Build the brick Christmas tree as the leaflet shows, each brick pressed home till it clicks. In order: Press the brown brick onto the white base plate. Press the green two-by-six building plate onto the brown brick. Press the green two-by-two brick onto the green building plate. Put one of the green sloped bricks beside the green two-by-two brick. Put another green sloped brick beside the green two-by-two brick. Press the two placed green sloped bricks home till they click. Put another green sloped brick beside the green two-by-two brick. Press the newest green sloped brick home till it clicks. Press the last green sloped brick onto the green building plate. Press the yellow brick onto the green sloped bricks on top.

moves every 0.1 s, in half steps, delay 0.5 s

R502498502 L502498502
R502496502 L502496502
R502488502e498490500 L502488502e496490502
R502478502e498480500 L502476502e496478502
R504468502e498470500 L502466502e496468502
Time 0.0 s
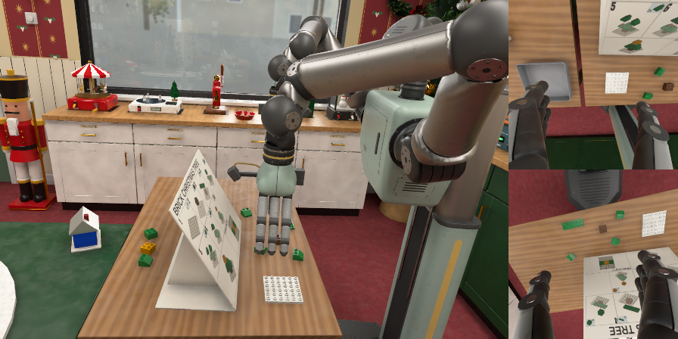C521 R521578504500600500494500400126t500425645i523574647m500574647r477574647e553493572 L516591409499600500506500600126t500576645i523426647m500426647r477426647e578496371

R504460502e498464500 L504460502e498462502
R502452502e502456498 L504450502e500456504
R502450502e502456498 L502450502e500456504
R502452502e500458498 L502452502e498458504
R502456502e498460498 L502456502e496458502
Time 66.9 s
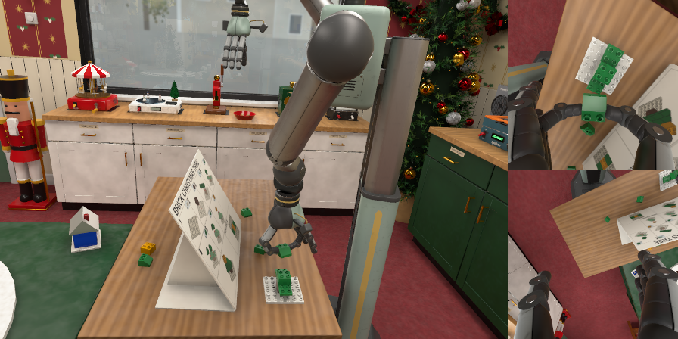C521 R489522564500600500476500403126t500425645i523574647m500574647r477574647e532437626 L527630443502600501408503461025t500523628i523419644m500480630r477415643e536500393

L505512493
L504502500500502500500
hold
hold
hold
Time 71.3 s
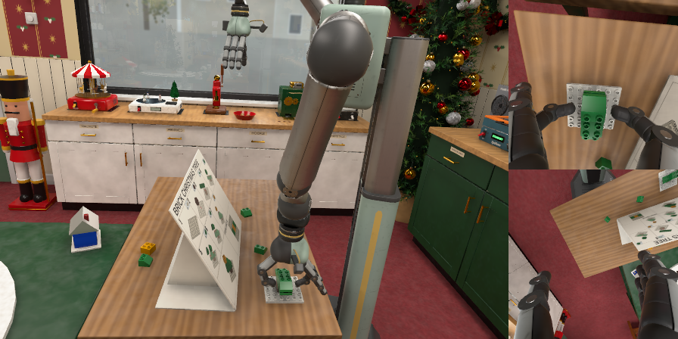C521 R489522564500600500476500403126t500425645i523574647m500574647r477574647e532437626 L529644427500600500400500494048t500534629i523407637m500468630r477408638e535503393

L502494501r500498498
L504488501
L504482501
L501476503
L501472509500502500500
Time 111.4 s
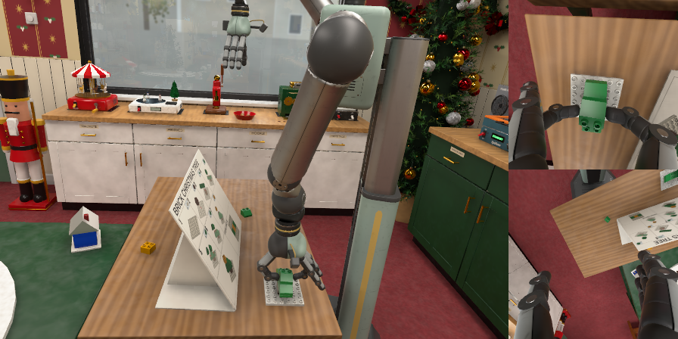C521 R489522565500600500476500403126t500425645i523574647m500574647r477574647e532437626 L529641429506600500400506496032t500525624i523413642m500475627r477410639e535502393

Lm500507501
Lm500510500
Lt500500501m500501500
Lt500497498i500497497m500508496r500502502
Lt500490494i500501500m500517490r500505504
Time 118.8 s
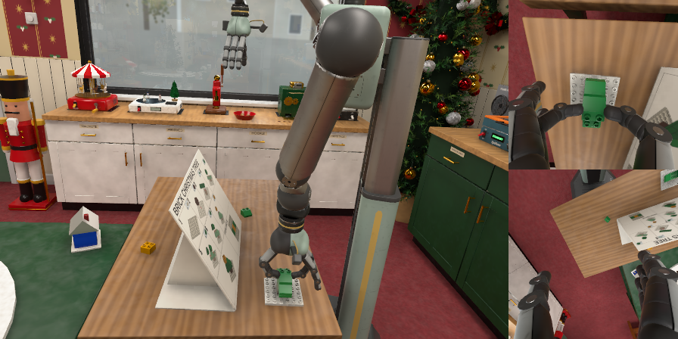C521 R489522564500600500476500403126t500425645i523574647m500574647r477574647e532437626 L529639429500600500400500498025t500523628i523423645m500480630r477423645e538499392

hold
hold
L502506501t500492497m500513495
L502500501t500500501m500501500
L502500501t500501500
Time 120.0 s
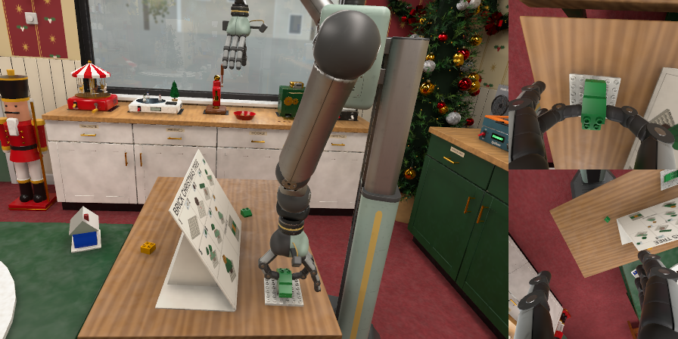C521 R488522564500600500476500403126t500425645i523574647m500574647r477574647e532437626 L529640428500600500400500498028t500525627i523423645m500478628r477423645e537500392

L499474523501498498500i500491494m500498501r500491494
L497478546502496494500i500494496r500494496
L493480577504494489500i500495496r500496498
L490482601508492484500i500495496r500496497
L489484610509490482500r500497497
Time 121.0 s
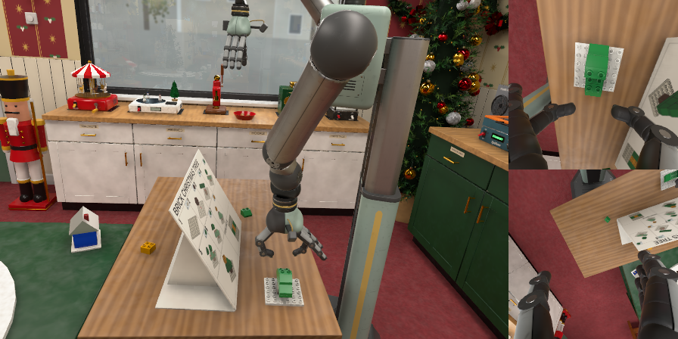C521 R489522564500600500476500403126t500425645i523574647m500574647r477574647e532437626 L527631445508600505401508494047t500534629i523399631m500468630r477399631e535502393

L492508617500482485500r500495496
L490512619497482492500
L488514618494480498500
L485514614490480503500
L478512610487482512500r500498498
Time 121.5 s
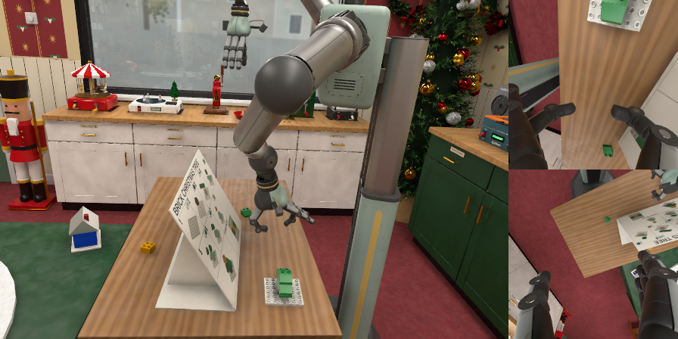C521 R489522564500600500476500403126t500425645i523574647m500574647r477574647e532437626 L524630476525596514405527484047t500534629i523398629m500468630r477402634e513520404

L468510603484482519500e443538628
L454506596481482527500
L443506585481486531500r500498498e451506642
L444522566485490526500e462494623
L450538545487494521500r500497497e482500590
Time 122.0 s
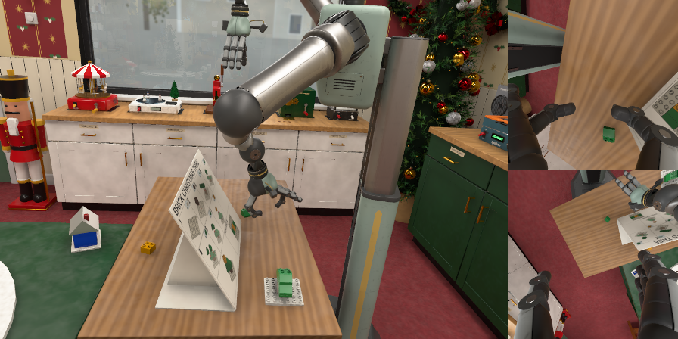C521 R489522564500600500476500403126t500425645i523574647m500574647r477574647e532437626 L521633508529595516411532467047t500534629i523398629m500468630r477399630e495538429

L472542523493496512500
L490534509
L500520500
L501508498
hold
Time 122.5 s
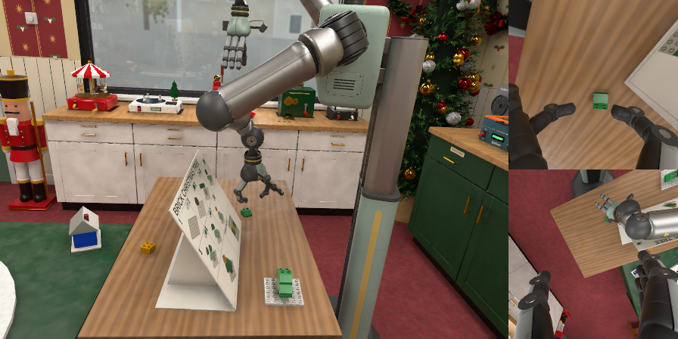C521 R489522565500600500476500403126t500425645i523574647m500574647r477574647e532437626 L507637532505600503413506451047t500534629i523397629m500468630r477400631e481543464

hold
hold
hold
hold
hold
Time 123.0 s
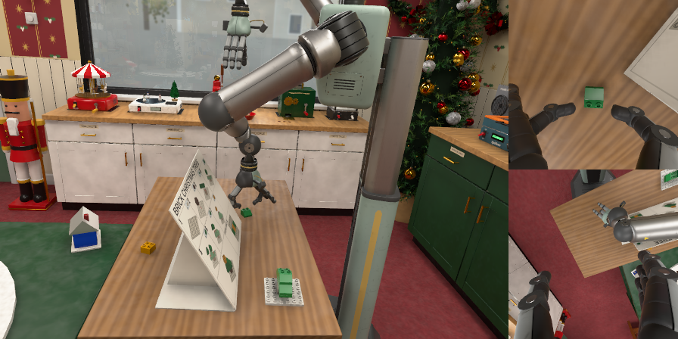C521 R489522565500600500476500403126t500425645i523574647m500574647r477574647e532437626 L503645535500600500414500450047t500534629i523397629m500468630r477400631e482546470

hold
L501500496
hold
L503498499
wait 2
L502506501
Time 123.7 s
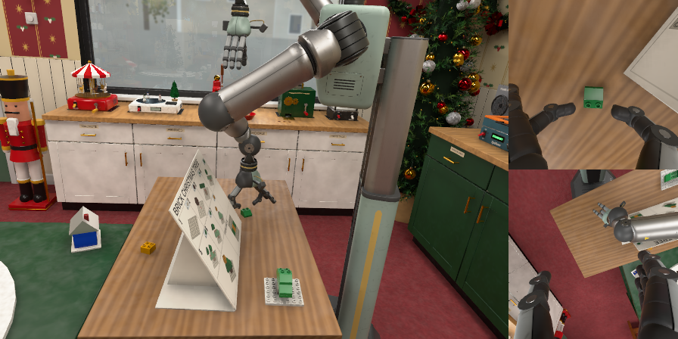C521 R489522565500600500476500403126t500425645i523574647m500574647r477574647e532437626 L503645535500600500414500450047t500534629i523397629m500468630r477400631e482546470

L502514501499498502500
L502520501
L504522501500498500500
L504522500
L503516499
L500508500
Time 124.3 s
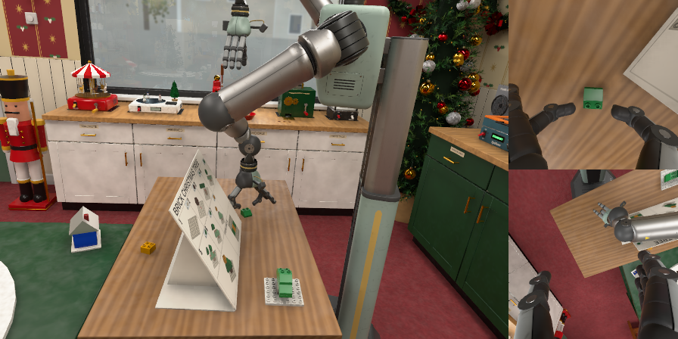C521 R489522565500600500476500403126t500425645i523574647m500574647r477574647e532437626 L503646534500600500414500450047t500534629i523397629m500468630r477400631e482546470

L501504498
hold
hold
hold
Lt500497499m500503500r500498498
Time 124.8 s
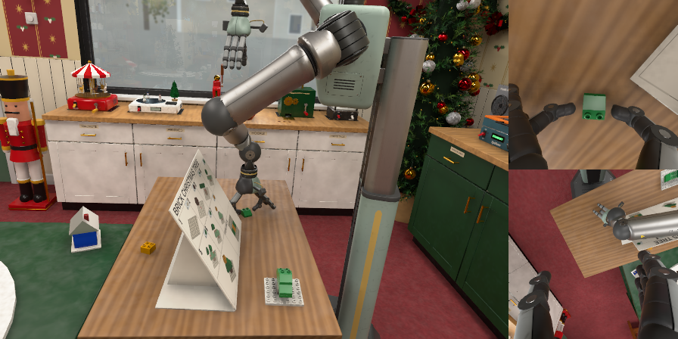C521 R489522565500600500476500403126t500425645i523574647m500574647r477574647e532437626 L503651535500600499414499448047t500534629i523397629m500468630r477400631e484549471

Lt500494499m500507500
Lt500491500m500510501
Lt500489500m500511500
Lt500488500m500507500
Lt500497498i500502501m500505497r500498498
Lt500494496i500506505m500515492r500501500
L502500501t500489492i500506505m500524485r500503503
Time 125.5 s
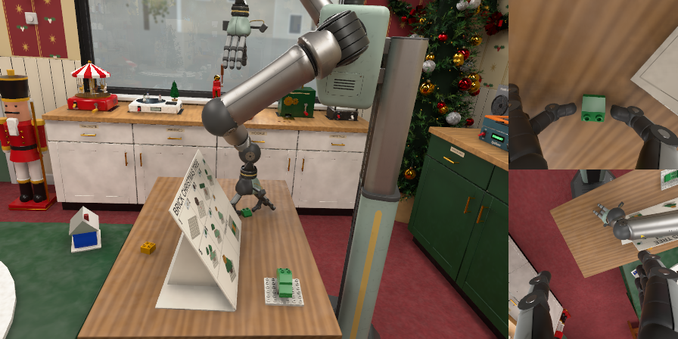C521 R489522565500600500476500403126t500425645i523574647m500574647r477574647e532437626 L503652534500600499414499448043t500532629i523397629m500471630r477400632e484549470

L504490500t500487493i500506505m500523486r500505504
L507472498502500501500t500484492i500506505m500524486r500505504
L516456493503494499500i500507505r500505504
L534446485506482496500t500485493i500507504r500504503
L550446472507466492500i500507504r500503502
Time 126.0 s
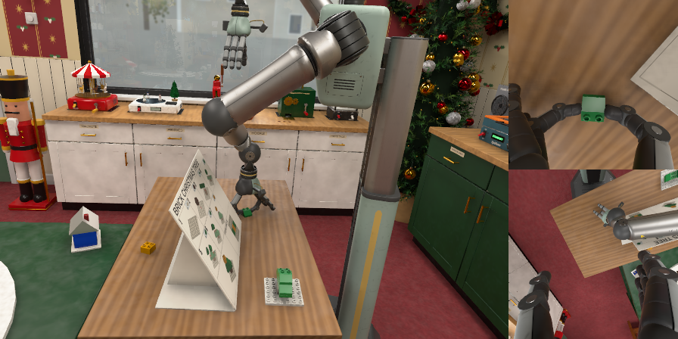C521 R489522565500600500476500403126t500425645i523574647m500574647r477574647e532437626 L503652534500600500414499448027t500524629i523400631m500479630r477402633e484549470

L557454458509452488500i500507504
L556464445510442487500i500507504e521492407
L550474434508434486500i500507504r500501501e531488394
L539480427506432485500i500507503r500502501
L532484424504432484500
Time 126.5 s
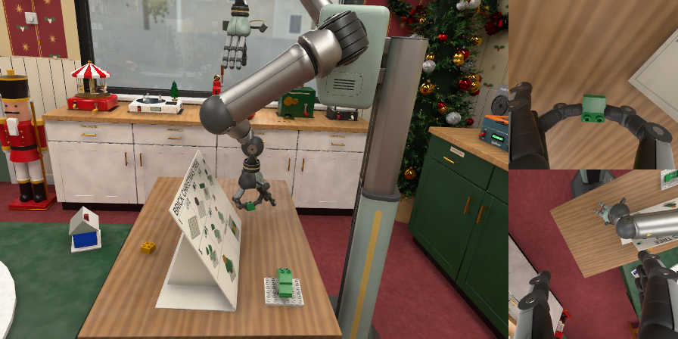C521 R489522565500600500476500403126t500425645i523574647m500574647r477574647e532437626 L508642532502600503420503441025t500523628i523411639m500480630r477409639e484547463

L525488420500432483500r500500499
L520490416498432484500
L517490414494432487500
L515492413492432488500
L513492413492434488500
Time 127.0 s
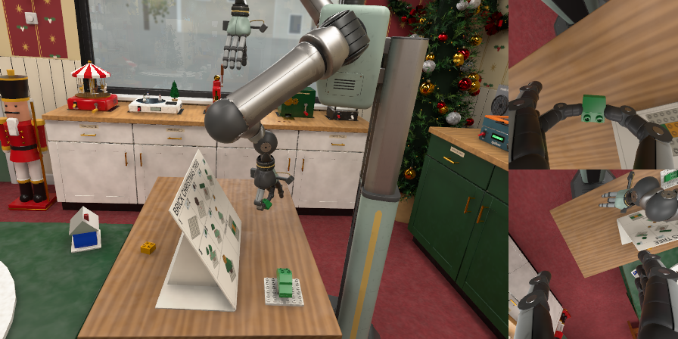C521 R489522565500600500476500403126t500425645i523574647m500574647r477574647e532437626 L520635518508599513461515409025t500523628i523420644m500480630r477411640e491544441

L511492412492434488500
L509494411491432490500
L510492409488432493500
L509490407487434495500
L508490404486434499500
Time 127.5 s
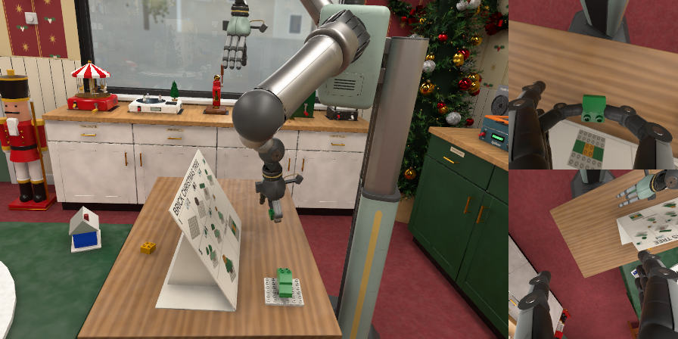C521 R489522564500600500476500403126t500425645i523574647m500574647r477574647e532437626 L525632494512598517527513405025t500523628i523423645m500480630r477416643e508533413

L508488402483434500500
L507486400484436502500
L505488401485442505500
L504494407487448506500e542446491
L503506428490464505500e530472495
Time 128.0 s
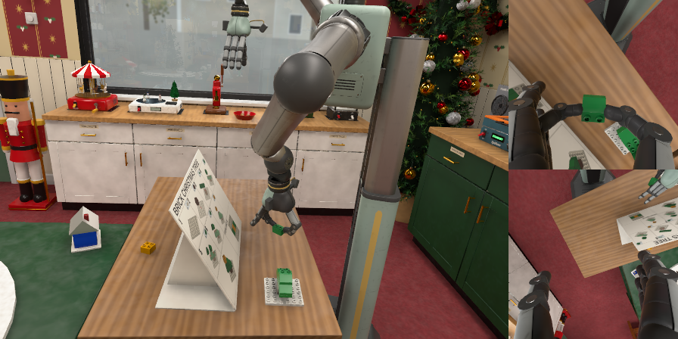C521 R489522564500600500476500403126t500425645i523574647m500574647r477574647e532437626 L527630469509599514580501440025t500523628i523423645m500480630r477416643e525514397

L502520458494484504500e504502500
L503522482497496503500
L504512495
hold
hold
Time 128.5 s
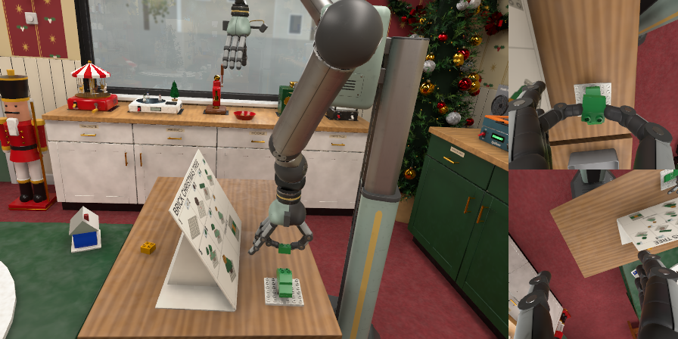C521 R489522564500600500476500403126t500425645i523574647m500574647r477574647e532437626 L528627441502600504600498493025t500523628i523423645m500480630r477416643e539495392

hold
hold
hold
L501498503
hold
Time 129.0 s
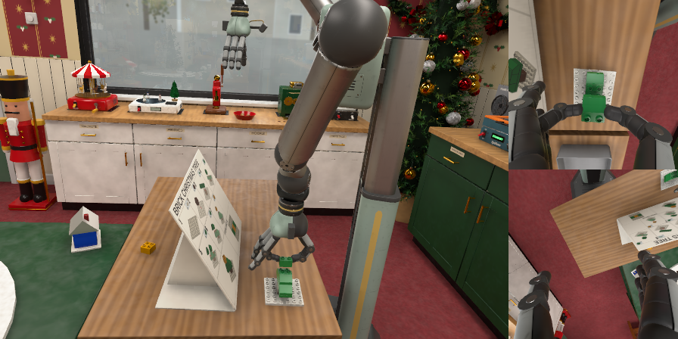C521 R488522564500600500476500403126t500425645i523574647m500574647r477574647e532437626 L528631435500600501600500501025t500523628i523423645m500480630r477416643e539496392

hold
hold
hold
hold
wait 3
L503502510498500499500
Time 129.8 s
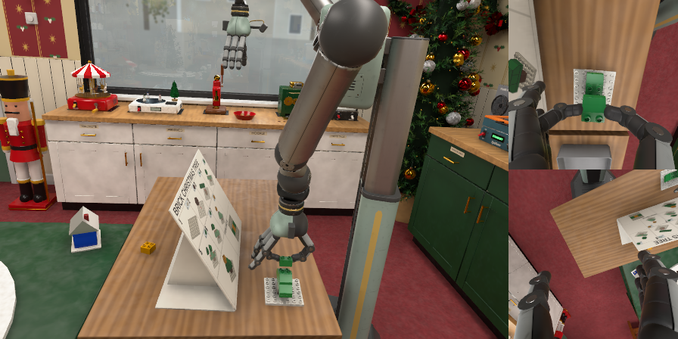C521 R489522564500600500476500403126t500425645i523574647m500574647r477574647e532437626 L528631435500600501600500501025t500523628i523423645m500480630r477416643e539496392

L502504516
L503504514
L504506506
L504514500
L503520499
L501518496
L502514494
L502510494
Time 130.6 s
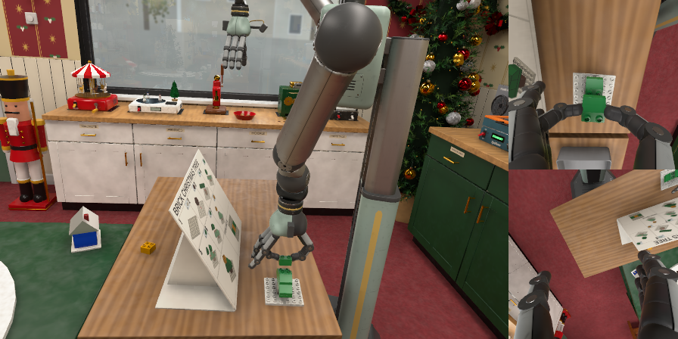C521 R488522565500600500476500403126t500425645i523574647m500574647r477574647e532437626 L528632438500600500600500501025t500523628i523423645m500480630r477416643e537498392

L503508499
L501506503
L501506503
L502508501
L503512499
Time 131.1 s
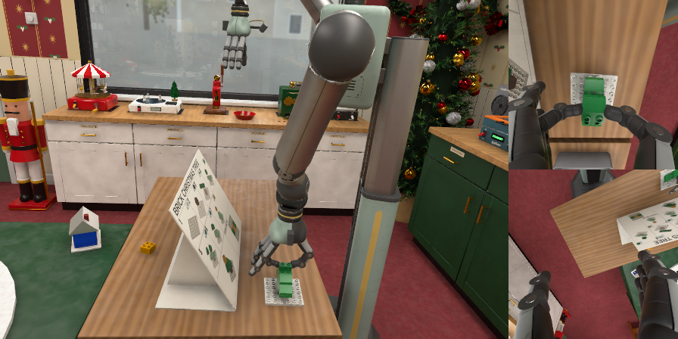C521 R489522564500600500476500403126t500425645i523574647m500574647r477574647e532437626 L528637436500600500600500501025t500523628i523423645m500480630r477416643e536501393

L503518499
L503522499
L503524499
L503528499
hold
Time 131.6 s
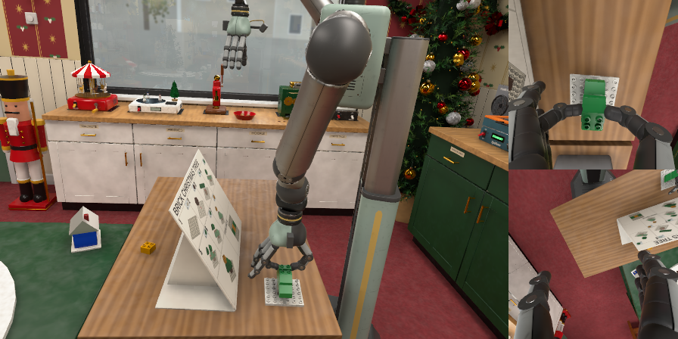C521 R489522565500600500476500403126t500425645i523574647m500574647r477574647e532437626 L528639436500600500600500501025t500523628i523423645m500479629r477416643e535503393

Lt500485496m500525490r500495497
hold
hold
L501508498
L503494499
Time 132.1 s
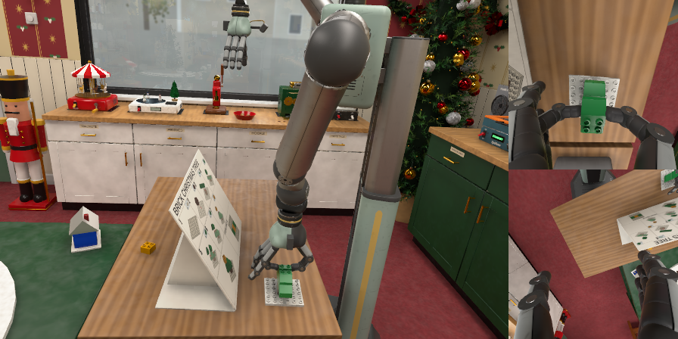C521 R489522565500600500476500403126t500425645i523574647m500574647r477574647e532437626 L528640436500600500600500501027t500523625i523423645m500478626r477416643e534504393

L502490501
L503488503
L502488505t500485492m500525485
hold
hold
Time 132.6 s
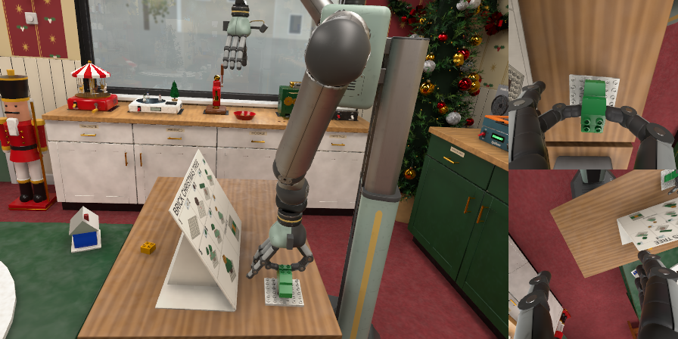C521 R489522565500600500476500403126t500425645i523574647m500574647r477574647e532437626 L528639436500600500600500501026t500523626i523423645m500479628r477412641e534504393

hold
hold
hold
hold
hold
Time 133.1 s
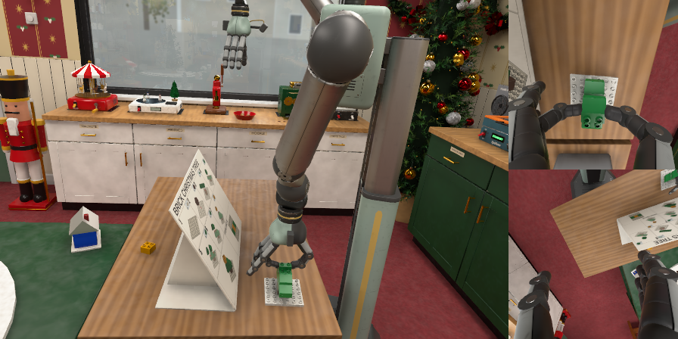C521 R489522565500600500476500403126t500425645i523574647m500574647r477574647e532437626 L528637437500600500600500501025t500523628i523423645m500480630r477412640e535502393

hold
L504498501
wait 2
L502500501
L503500499
L503500497
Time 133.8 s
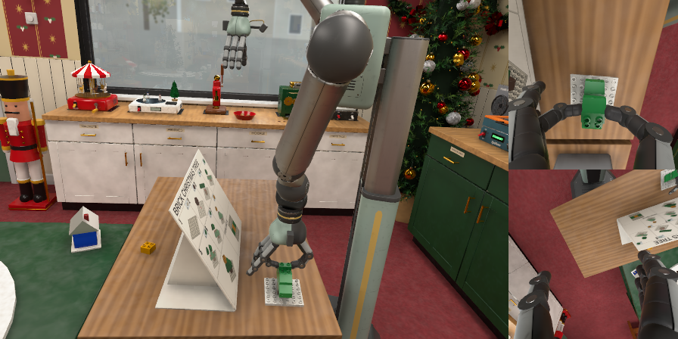C521 R489522565500600500476500403126t500425645i523574647m500574647r477574647e532437626 L528638437500600500600500501025t500523628i523423645m500480630r477412640e535502393

L501500496
L503502499
L502506501
L502508501
L502508501
L504510501
L502516501
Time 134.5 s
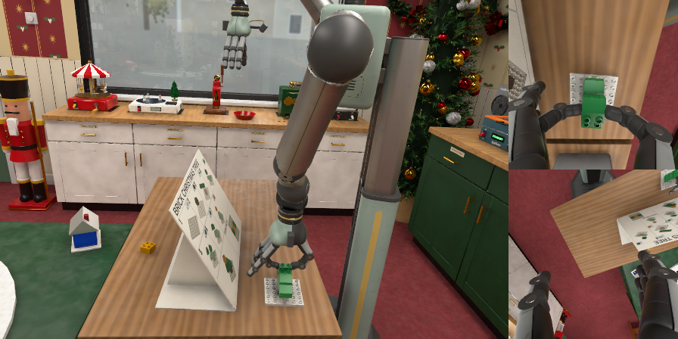C521 R489522564500600500476500403126t500425645i523574647m500574647r477574647e532437626 L529638436500600500600500501025t500523628i523423645m500480630r477412640e535502393

L502518501
L502520501t500485493m500525487
L504522501
L502522501
hold
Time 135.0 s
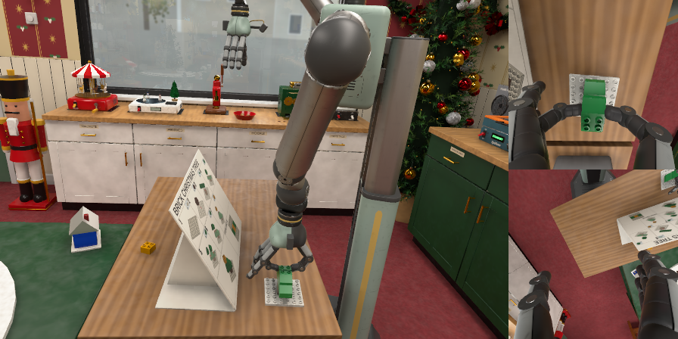C521 R489522565500600500476500403126t500425645i523574647m500574647r477574647e532437626 L528640436500600500600500501025t500523628i523423645m500479630r477412640e534503393

hold
L502510501t500489497m500519493
L502500501t500496499m500508498
L502498501t500500499m500501500
Lt500501499m500499500
L504498501
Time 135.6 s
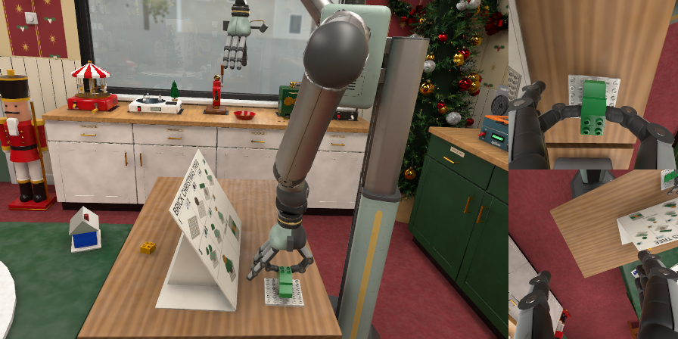C521 R489522565500600500476500403126t500425645i523574647m500574647r477574647e532437626 L529641436500600500600500501027t500523625i523423645m500479627r477412640e534504393

L504496501t500501500m500499500
L501490503t500503501i500498499m500497500r500499499
L501484503t500508502i500490495m500492501r500495496
L502478501t500509503i500486493m500491502r500491493
L503470499t500506502i500483490r500491493
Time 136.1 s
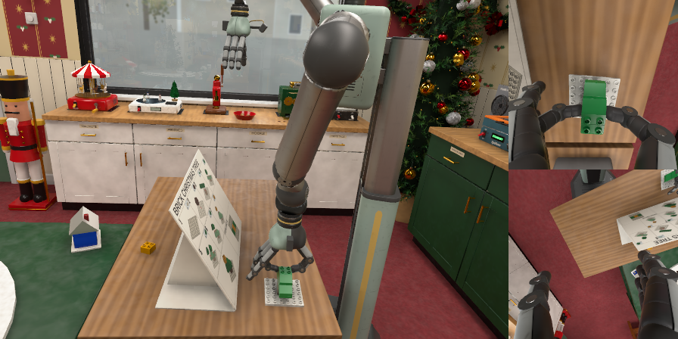C521 R488522564500600500476500403126t500425645i523574647m500574647r477574647e532437626 L528640436500600500600500501028t500525626i523423645m500479628r477412640e534504393

L500450496i500485490r500492494
L494428487i500489492m500499501r500488491
L485414462499500502500i500493495e562414496
L472412435500500504500i500497497r500492493e576412504
L459430413
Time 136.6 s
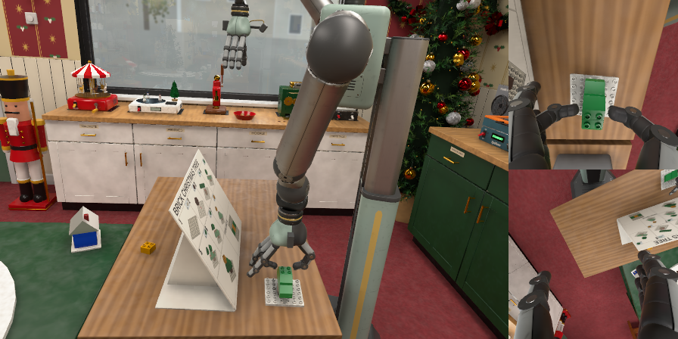C521 R489522564500600500476500403126t500425645i523574647m500574647r477574647e532437626 L528637436500600500600500501041t500531627i523415641m500472629r477411640e535501393

L452450399502500505500i500497498r500497497
L442470391502500507500r500496496
L436482389502502507500i500497497r500496496
L433492392502506507500
L430500395499512508500
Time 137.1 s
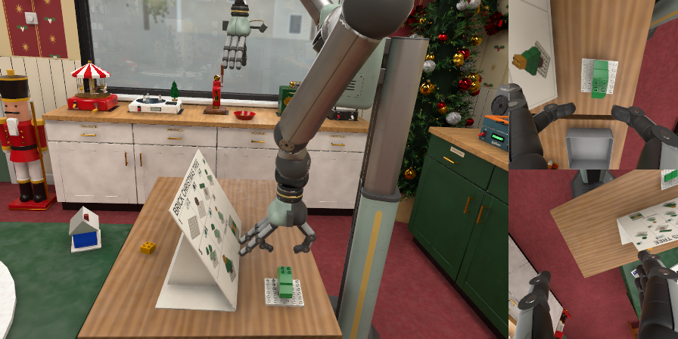C521 R489522565500600500476500403126t500425645i523574647m500574647r477574647e532437626 L524618428498600500600502501047t500534628i523399631m500468630r477400632e549482392

L427506402498520510500
L419510410498524510500
L412514422498528510500
L405518437496532511500
L402524455494536510500
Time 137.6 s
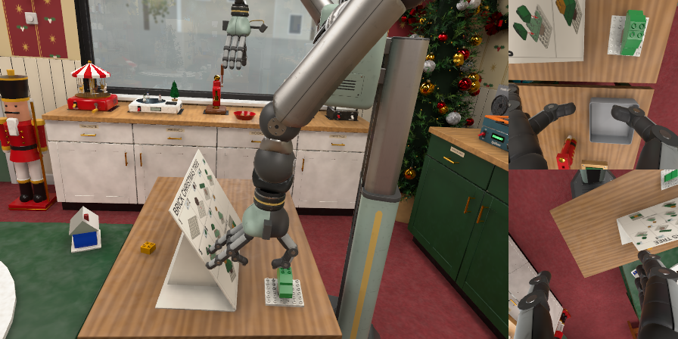C521 R488522564500600500476500403126t500425645i523574647m500574647r477574647e532437626 L508610398493600502600507498047t500534629i523398629m500468630r477401632e554475394

L401528472492542510500
L406528489491544507500
L409528503491544505500
L412528517490544503500
L416528527488544502500
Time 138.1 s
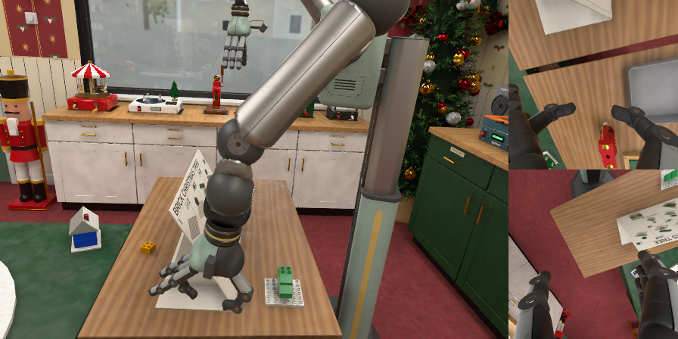C521 R489522564500600500476500403126t500425645i523574647m500574647r477574647e532437626 L484614375485599503595516474047t500534629i523397629m500468630r477401632e543486392

L419528537490544503500
L421530548491546501500
L425528565490548498500e423548554
L434526581488548497500
L441522599489548496500
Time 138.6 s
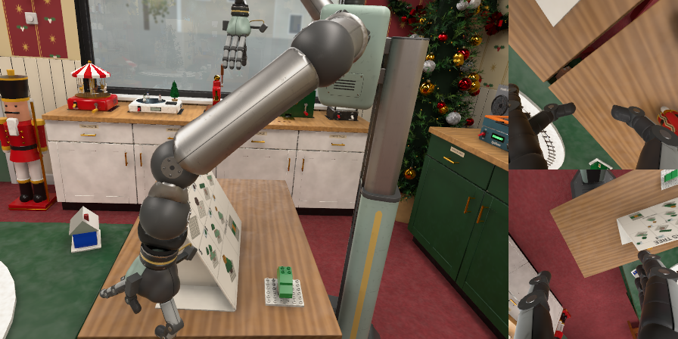C521 R489522564500600500476500403126t500425645i523574647m500574647r477574647e532437626 L458622372481598504576517437047t500534629i523397629m500468630r477401632e527506395

L455522614490546492500
L469516621492540493500
L483512626494536493500
L494508631494532493500
L499506633496528494500
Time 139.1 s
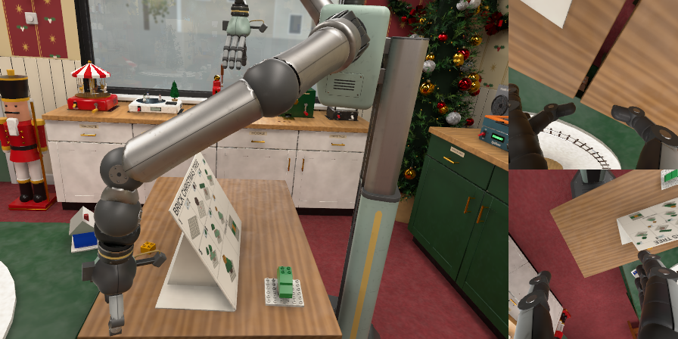C521 R488522564500600500476500403126t500425645i523574647m500574647r477574647e532437626 L436631387484599503542510410047t500534629i523397629m500468630r477401632e509520407

L506506631498526493500
L510508633498524493500
L513510632498524495500e462514552
L515512626498524495500e463514556
L515516614498524495500
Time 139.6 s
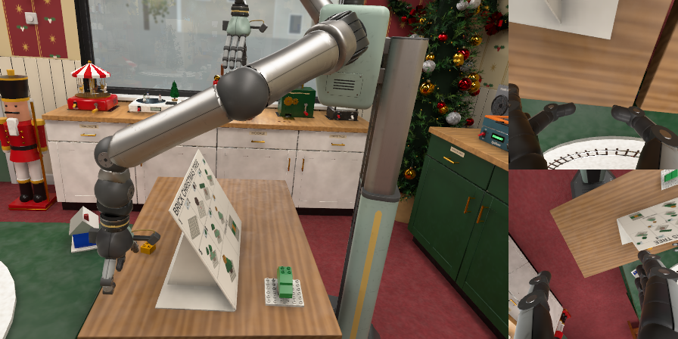C521 R489522565500600500476500403126t500425645i523574647m500574647r477574647e532437626 L428636420492600501506501400047t500534629i523397629m500468630r477401632e498525418

L515524594500522496500
L511526560501516498500
L508524529501512498500
L506514513
L502504505
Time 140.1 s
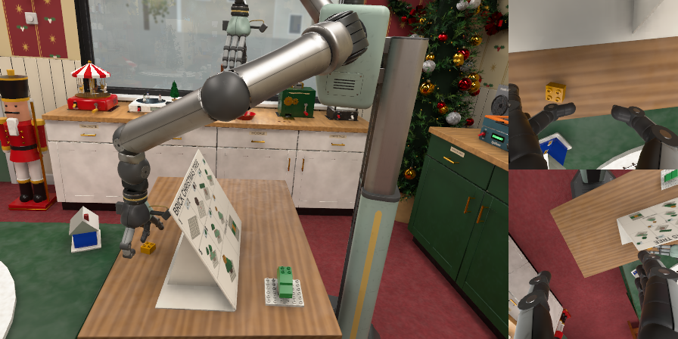C521 R488522565500600500476500403126t500425645i523574647m500574647r477574647e532437626 L430639456498600500482500402047t500534629i523397629m500468630r477401632e489529429

hold
hold
hold
hold
L501502503499500502500
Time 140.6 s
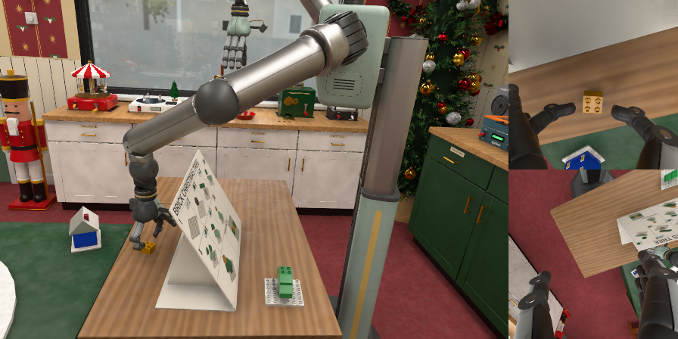C521 R489522564500600500476500403126t500425645i523574647m500574647r477574647e532437626 L432646471501600500468500405047t500534629i523397629m500468630r477401632e485533439

L499508502
L499514502
L501518503
L502516501
L502512501
L504506501
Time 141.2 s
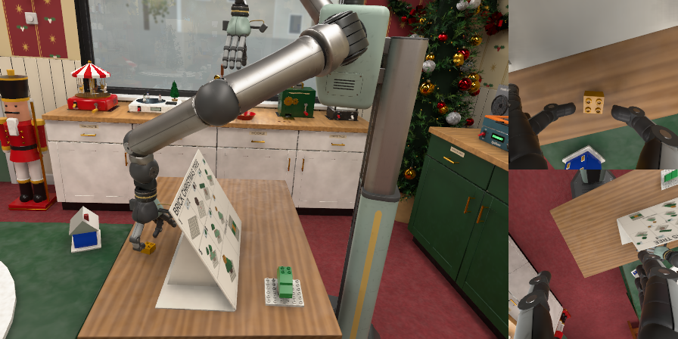C521 R489522564500600500476500403126t500425645i523574647m500574647r477574647e532437626 L432647471500600500468500405047t500534629i523397629m500468630r477401632e485534439

hold
hold
L502498501
hold
hold
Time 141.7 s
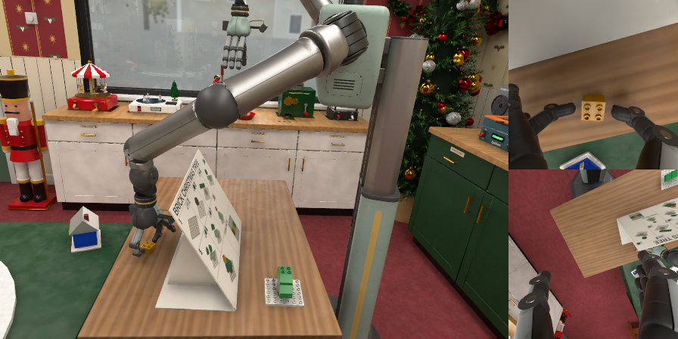C521 R488522565500600500476500403126t500425645i523574647m500574647r477574647e532437626 L431651471500600500468500405047t500534629i523397629m500468630r477401632e485536442

Lt500499500m500502500r500496497
Lt500495500m500505500
Lt500492500m500508500
Lt500489500m500510500
Lt500488500m500511500
Lt500499500m500502499
Lt500496497i500504503m500509495r500503503
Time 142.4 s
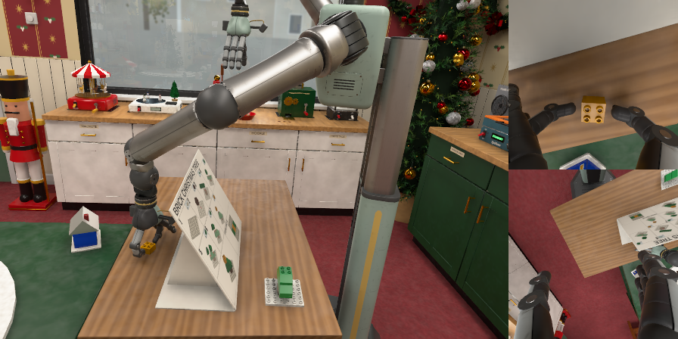C521 R489522564500600500476500403126t500425645i523574647m500574647r477574647e532437626 L432652471500600500468500405046t500533629i523397629m500469630r477399631e485537442

Lt500491494i500506505m500519489r500506505
L502496501t500486492i500506505m500523486r500506505
L502490490i500506505m500521488r500506505
L498482471499502502500t500485493i500506505m500524487r500506505
L497472443499508502500i500507505r500506505
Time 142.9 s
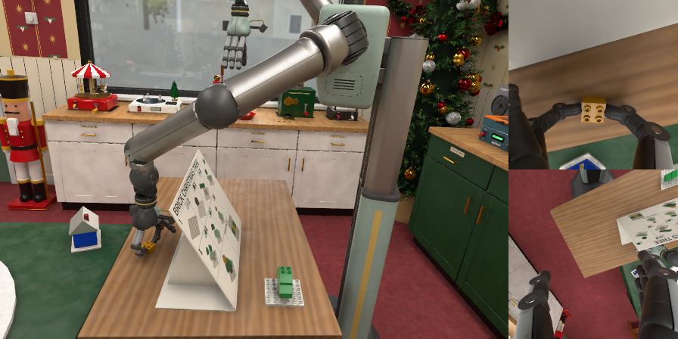C521 R489522564500600500476500403126t500425645i523574647m500574647r477574647e532437626 L432651471500600500468500405029t500524629i523398629m500478631r477397629e485536442

L495464414500510500500t500485493i500507504r500506504
L493460392500510500500i500507504
L491456380502512501500i500507504r500503502
L494456377502512501500i500507504r500504503
L498458379500512500500i500507504r500504503
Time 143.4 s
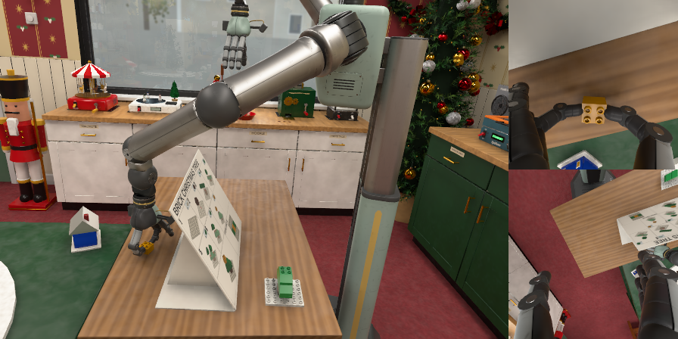C521 R488522565500600500476500403126t500425645i523574647m500574647r477574647e532437626 L431649466499600500467499406025t500523628i523406637m500480630r477406636e486535440

L500458380500512500500r500501501
L503458379499514502500i500504501r500498499
L509458383499516502500
L518456384499518502500
L530458391499522502500e513472473
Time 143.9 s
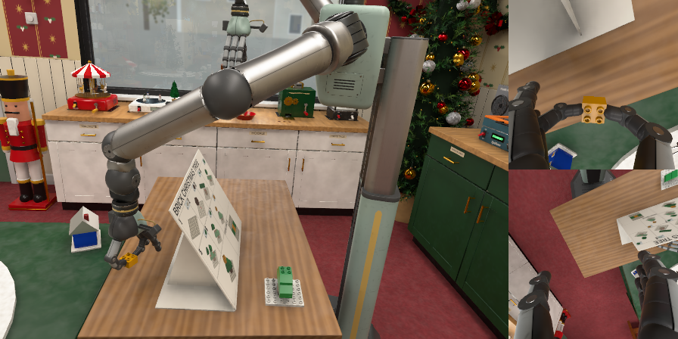C521 R489522564500600500476500403126t500425645i523574647m500574647r477574647e532437626 L429638435499600501457500410025t500523628i523417643m500480630r477412641e491527426

L541456396499526502500
L562458408499532502500
L581462425499538502500
L596466447499540502500
L603472474500538500500
